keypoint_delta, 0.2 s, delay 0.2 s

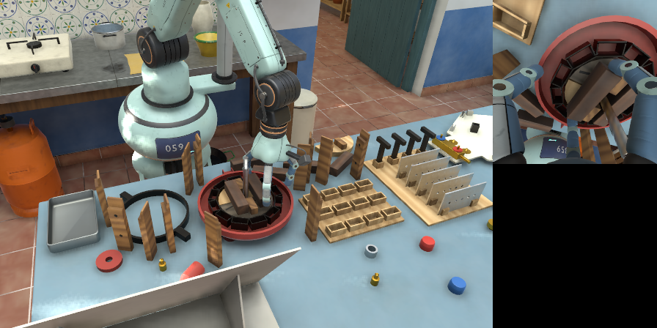R 56 611 749, -5 100 -2, -93 -5 -36, 103, tips 0 -56 148, 55 26 146, -55 26 147. Base. Camera 687, 0 59 81, 100 -1 0

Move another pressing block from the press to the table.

R490473528483498504518501499t500500500i484497500m515497500 B500500500
